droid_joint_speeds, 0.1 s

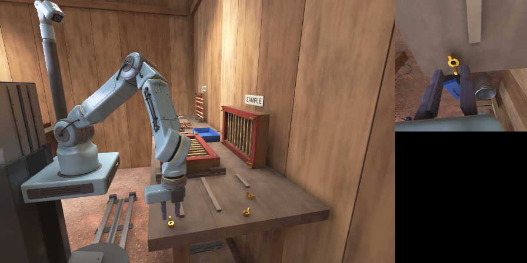R joints 25 50 -33 96 22 52 -5, 439 -395 43, 0 0 -100, 99 10 0, 25. Torso joints 498. Base. Camera 403 -864 391, 21 95 -23, 98 -21 0

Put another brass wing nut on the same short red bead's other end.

[0.05, 0.11, 0.08, 0.02, 0.12, -0.16, -0.05, 0.65, 0.000, 0.000, 0.000, 0.00]
